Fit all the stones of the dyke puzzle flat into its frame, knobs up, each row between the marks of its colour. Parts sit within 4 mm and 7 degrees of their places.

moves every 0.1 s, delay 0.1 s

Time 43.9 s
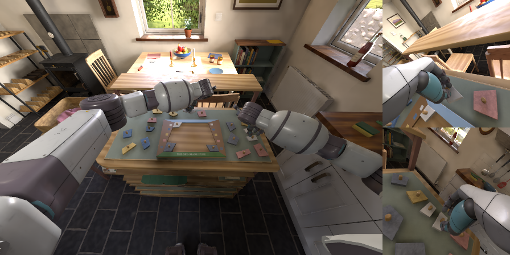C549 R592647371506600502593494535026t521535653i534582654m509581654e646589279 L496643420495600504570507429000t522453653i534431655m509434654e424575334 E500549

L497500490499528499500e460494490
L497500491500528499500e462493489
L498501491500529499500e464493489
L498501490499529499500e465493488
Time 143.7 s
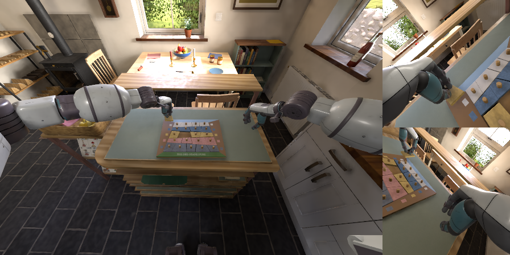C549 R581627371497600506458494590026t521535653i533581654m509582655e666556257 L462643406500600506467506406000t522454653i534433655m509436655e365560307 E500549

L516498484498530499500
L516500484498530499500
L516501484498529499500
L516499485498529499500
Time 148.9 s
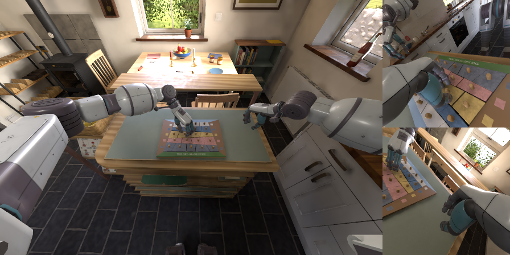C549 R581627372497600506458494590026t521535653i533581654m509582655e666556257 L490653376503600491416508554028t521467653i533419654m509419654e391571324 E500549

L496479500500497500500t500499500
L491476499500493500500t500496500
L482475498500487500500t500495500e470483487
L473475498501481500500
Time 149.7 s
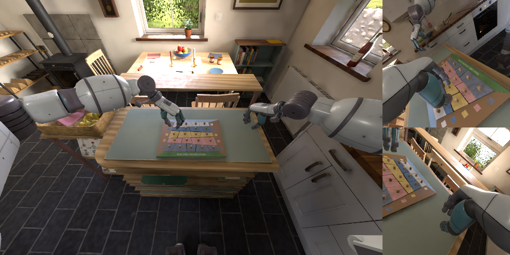C549 R581627372497600506458493590026t521535653i533581654m509582655e667556257 L473633375505600495401506515026t521466653i533419654m509419654e369560310 E500549

L460483497501471500500e459480458
L460493496501471500500e464486458
L460497497501471500500e468487459
L459499498501472500500e472488460
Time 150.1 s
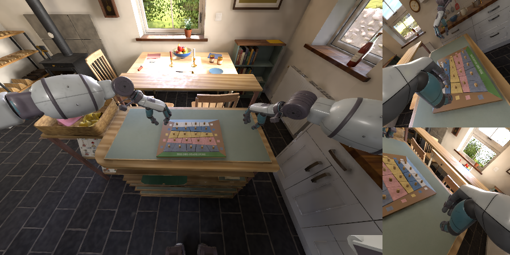C549 R581627372497600506458493590026t521535653i533581654m509582655e666556257 L455627374505600499404504473026t521466653i533419654m509419654e351552293 E500549

L460500498501472500500e475490461
L461499497501471500500e478490462
L461501496501471500500
L461500498501472500500
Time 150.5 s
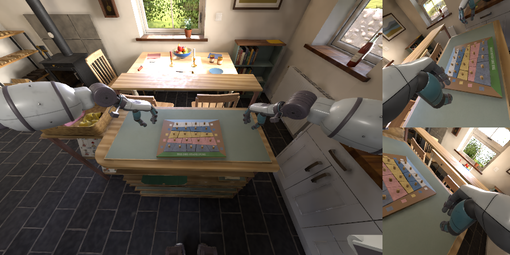C549 R581627372497600506458494590026t521535653i533581654m509582655e666556257 L438627373504600502423505436026t521466653i533419654m509419654e341547277 E500549

L464500498501474500500
L469500498501478500500
L479501499501484500500
L488501500500491500500
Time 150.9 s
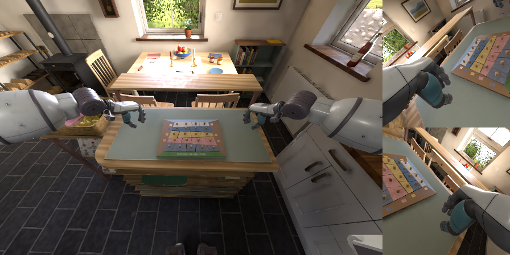C549 R581627372497600506458494590026t521535653i533581654m509582655e667556257 L424627373503600505450506414026t521466653i533419654m509419654e335547265 E500549

L495500500500496501500
L497500500500498501500
hold
hold
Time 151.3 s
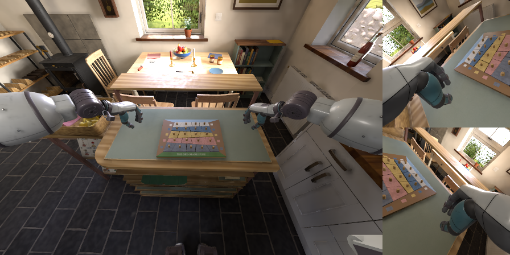C549 R581627372497600506458494590026t521535653i533581654m509582655e666556257 L421627373503600505456506411026t521466653i533419654m509419654e334547262 E500549

hold
hold
hold
hold
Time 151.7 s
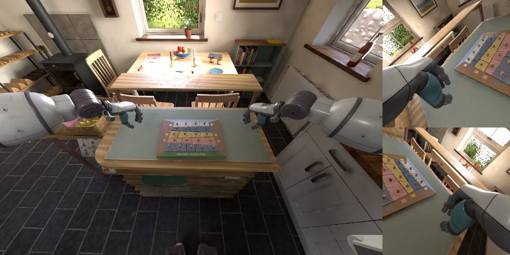C549 R581627372497600506458494590026t521535653i533581654m509582655e666556257 L421627373503600505456506411026t521466653i533419654m509419654e334547262 E500549

hold
hold
hold
hold
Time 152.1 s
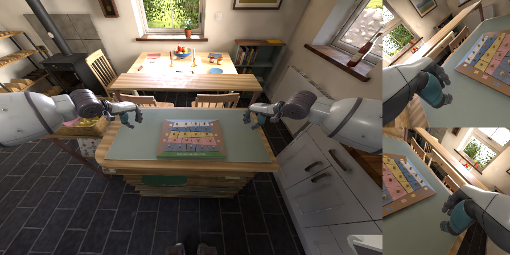C549 R581627372497600506458494590026t521535653i533581654m509582655e666556257 L421627373502600505456506411026t521466653i533419654m509419654e334547262 E500549

done
